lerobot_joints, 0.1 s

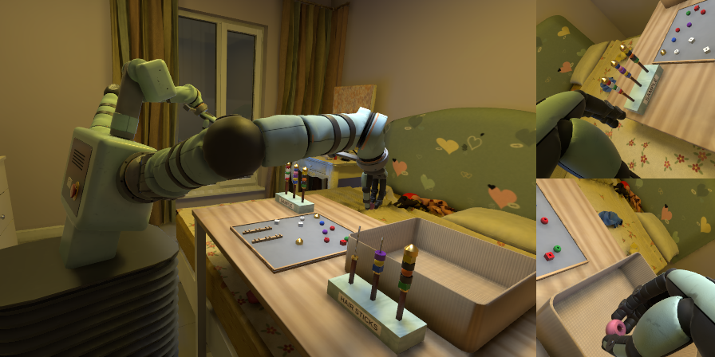R joints 91 120 -74 94 132 -66 12, 482 -549 1004, 0 0 -100, 100 3 0, 12, tips 13 25 104, 18 51 105, 4 49 105. L joints -15 135 46 95 154 -63 6, 530 240 1078, 0 0 -100, -77 64 0, 81, tips 13 10 103, 18 -89 104, 3 -90 105. Torso joints 138. Base. Camera -140 -858 1209, 66 71 -23, 74 -67 5
{"right_j1.pos": 91.4, "right_j2.pos": 120.3, "right_j3.pos": -74.3, "right_j4.pos": 93.6, "right_j5.pos": 131.7, "right_j6.pos": -66.2, "right_j7.pos": 11.8, "right_grip.pos": 15, "right_thumb_x.pos": 13.1, "right_thumb_y.pos": 25.4, "right_thumb_z.pos": 104.2, "right_index_x.pos": 18.0, "right_index_y.pos": 51.3, "right_index_z.pos": 105.1, "right_middle_x.pos": 3.6, "right_middle_y.pos": 49.1, "right_middle_z.pos": 105.2, "left_j1.pos": -15.2, "left_j2.pos": 135.4, "left_j3.pos": 45.6, "left_j4.pos": 95.4, "left_j5.pos": 153.7, "left_j6.pos": -63.0, "left_j7.pos": 5.9, "left_grip.pos": 100, "left_thumb_x.pos": 12.8, "left_thumb_y.pos": 10.3, "left_thumb_z.pos": 103.3, "left_index_x.pos": 17.8, "left_index_y.pos": -89.0, "left_index_z.pos": 104.3, "left_middle_x.pos": 3.4, "left_middle_y.pos": -89.5, "left_middle_z.pos": 105.2, "t1.pos": 138.2, "forward.pos": 0.0, "left.pos": 0.0, "turn_left.pos": 0.0}

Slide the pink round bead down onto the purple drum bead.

{"right_j1.pos": 95.2, "right_j2.pos": 125.7, "right_j3.pos": -79.0, "right_j4.pos": 90.0, "right_j5.pos": 138.5, "right_j6.pos": -70.4, "right_j7.pos": 3.1, "right_grip.pos": 0, "right_thumb_x.pos": 13.9, "right_thumb_y.pos": 35.8, "right_thumb_z.pos": 101.5, "right_index_x.pos": 17.5, "right_index_y.pos": 44.7, "right_index_z.pos": 103.1, "right_middle_x.pos": 3.8, "right_middle_y.pos": 45.7, "right_middle_z.pos": 103.7, "left_j1.pos": -15.3, "left_j2.pos": 135.4, "left_j3.pos": 45.6, "left_j4.pos": 95.3, "left_j5.pos": 153.7, "left_j6.pos": -63.0, "left_j7.pos": 5.8, "left_grip.pos": 100, "left_thumb_x.pos": 12.8, "left_thumb_y.pos": 10.3, "left_thumb_z.pos": 103.3, "left_index_x.pos": 17.8, "left_index_y.pos": -89.0, "left_index_z.pos": 104.3, "left_middle_x.pos": 3.4, "left_middle_y.pos": -89.5, "left_middle_z.pos": 105.2, "t1.pos": 138.1, "forward.pos": 0.0, "left.pos": 0.0, "turn_left.pos": 0.0}
